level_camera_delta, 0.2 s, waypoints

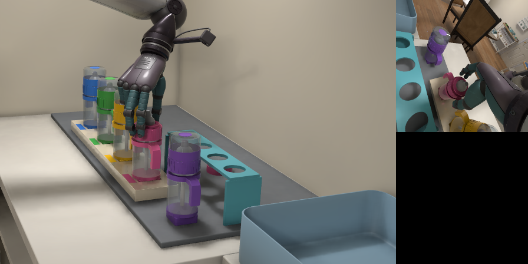R -85 367 1251, 0 100 0, -40 0 -92, 70, tips 12 4 124, 25 89 126, 6 88 126, -10 42 58, -22 41 53. Base. Camera 1315, 1 29 96, 100 -4 0

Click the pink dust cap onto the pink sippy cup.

R508466506500486500509t502496500i499504500m500505500r500499505l500499504 B500500500
